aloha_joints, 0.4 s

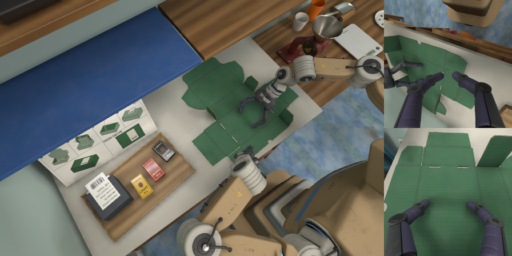R joints 98 10 -100 66 -48 27 156, 486 21 867, -2 62 -78, 100 3 0, 74, tips 0 -45 146, 0 45 146. L joints 120 49 -98 134 -63 7 109, 358 170 934, 25 -38 -89, -24 87 -44, 16, tips 0 17 146, 0 -16 147. Torso joints 397. Base. Camera 249 485 1874, 31 -22 -93, -57 -82 0
[2.102, 0.850, -1.706, 2.345, -1.096, 0.126, 1.895, 0.13, 0.000, 0.017, 0.146, 0.000, -0.016, 0.147, 1.707, 0.168, -1.743, 1.151, -0.845, 0.478, 2.716, 0.59, 0.000, -0.045, 0.146, 0.000, 0.045, 0.146, 0.397, 0.000, 0.000, 0.000]

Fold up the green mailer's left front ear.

[1.965, 1.094, -1.715, 2.272, -0.948, 0.116, 1.755, 0.13, 0.000, 0.016, 0.146, 0.000, -0.016, 0.147, 1.691, 0.160, -1.752, 1.147, -0.842, 0.462, 2.717, 0.62, 0.000, -0.047, 0.146, 0.000, 0.046, 0.147, 0.396, 0.000, 0.000, 0.000]
